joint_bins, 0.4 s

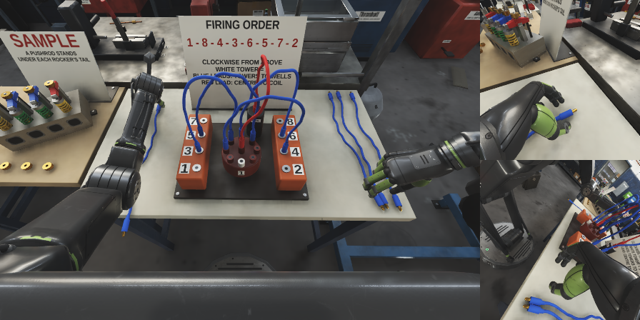R joints 42 96 -58 115 -54 65 96, 295 -354 972, 0 0 -100, -1 100 0, 40, tips 15 19 124, 24 75 126, 6 75 125, -10 40 66, -21 39 60. L joints 46 11 -13 58 -14 -76 103, 687 327 891, 50 -16 -85, -8 -99 14, 41, tips 15 -19 124, 23 -75 125, 6 -75 125, -10 -40 62, -22 -40 57. Torso joints 473. Base. Head 0 57. Camera 93 -2 1428, 54 0 -84, 0 -100 0

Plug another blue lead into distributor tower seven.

128 128 128 128 128 128 128 108 128 128 128 128 128 128 128 128 128 128 128 128 128 128 128 128 128 128 129 128 127 127 107 128 128 128 128 129 128 129 129 128 128 128 131 128 128 129 128 128 128 128 128 128
